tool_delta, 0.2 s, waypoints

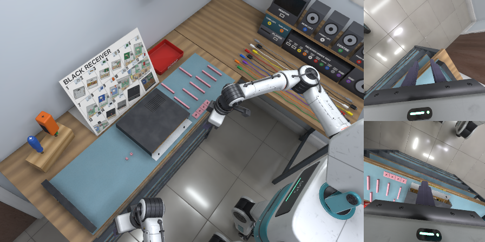R 235 954 516, -13 99 6, -41 0 -91, 0. L -67 1000 111, -33 94 -11, -88 -35 -32, 40. Base. Camera 1109, 12 87 48, 99 -14 0

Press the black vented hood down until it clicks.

R518496508500507500500 L528523502520509470500 B500500500
